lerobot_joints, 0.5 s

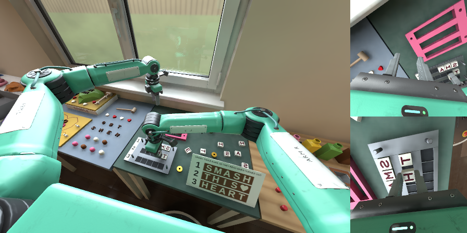R joints 82 -5 -96 95 -99 86 16, 414 171 48, -1 0 -100, -100 8 1, 27. L joints 98 41 -97 86 95 -88 1, 669 260 172, 1 0 -100, -68 -74 -1, 40. Torso joints 590. Base. Camera 137 21 586, 71 16 -69, 22 -97 0
{"right_j1.pos": 81.8, "right_j2.pos": -5.1, "right_j3.pos": -96.1, "right_j4.pos": 95.2, "right_j5.pos": -98.5, "right_j6.pos": 85.5, "right_j7.pos": 15.7, "right_grip.pos": 24, "left_j1.pos": 98.0, "left_j2.pos": 41.4, "left_j3.pos": -97.3, "left_j4.pos": 85.6, "left_j5.pos": 95.5, "left_j6.pos": -87.9, "left_j7.pos": 1.2, "left_grip.pos": 36, "t1.pos": 590.3, "forward.pos": 0.0, "left.pos": 0.0, "turn_left.pos": 0.0}

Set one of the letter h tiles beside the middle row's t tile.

{"right_j1.pos": 81.8, "right_j2.pos": -4.9, "right_j3.pos": -96.1, "right_j4.pos": 95.3, "right_j5.pos": -98.5, "right_j6.pos": 85.5, "right_j7.pos": 15.8, "right_grip.pos": 15, "left_j1.pos": 98.0, "left_j2.pos": 41.4, "left_j3.pos": -97.3, "left_j4.pos": 85.6, "left_j5.pos": 95.5, "left_j6.pos": -87.9, "left_j7.pos": 1.2, "left_grip.pos": 36, "t1.pos": 590.3, "forward.pos": 0.0, "left.pos": -0.1, "turn_left.pos": 0.0}
